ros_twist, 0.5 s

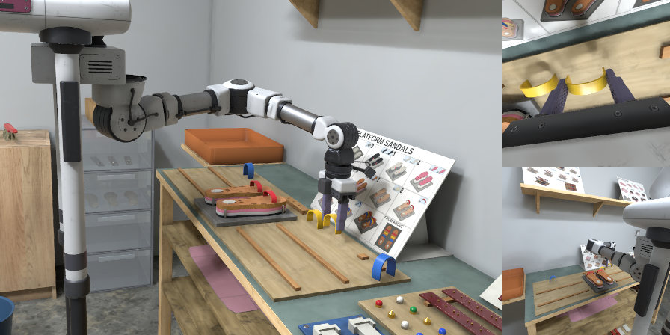R 744 -240 53, 0 0 -100, 0 -100 0, 62. Base. Camera 50 -1341 508, 37 90 -25, 93 -37 6

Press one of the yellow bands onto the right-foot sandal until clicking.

twist: {linear: {x: -0.081, y: 0.116, z: 0.103}, angular: {x: 0.00, y: 0.00, z: 0.00}}
gripper: {position: 0.053}
cmd_vel: {linear: {x: 0.000, y: 0.000}, angular: {z: 0.000}}
